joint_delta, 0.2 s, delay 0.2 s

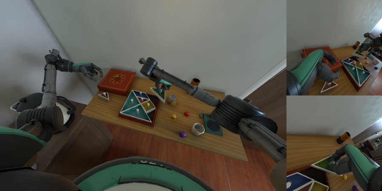R joints 62 11 -70 84 25 -115 110, 508 -42 114, -1 1 -100, 57 -82 -1, 6, tips 15 37 124, 23 57 125, 6 58 125, -10 43 56, -22 42 51. L joints 39 30 15 58 79 -103 -16, 506 341 173, -33 -75 -57, -92 40 0, 30, tips 15 -24 124, 23 -69 125, 7 -69 126, -10 -41 66, -21 -39 59. Torso joints 341. Base. Head 8 48. Camera 95 11 543, 63 9 -77, 13 -99 -1

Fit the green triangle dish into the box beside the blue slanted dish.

R552431423396597502645494t500510496i499494498m500495498r500500500l501499501 L499500500500500501499501t500500500i500500500m500500500r500500499l500500499 B500500500
